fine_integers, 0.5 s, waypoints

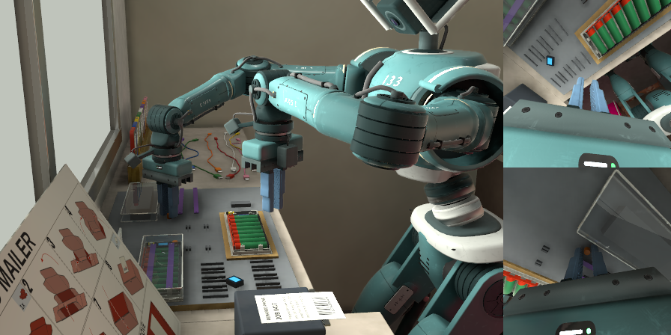R 566 -92 30, 0 0 -100, 73 -68 0, 17. L 370 172 132, 0 0 -100, -78 -62 0, 13. Base. Camera 517 1170 485, -10 -96 -27, -99 11 0
56605,-9240,3019,28801,12528,30,1701,36989,17246,13232,28276,-13674,25,1350,0,0,0

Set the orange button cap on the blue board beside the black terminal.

56605,-9237,4126,28805,12527,29,39,36988,17246,13228,28275,-13675,24,1350,1,-1,0
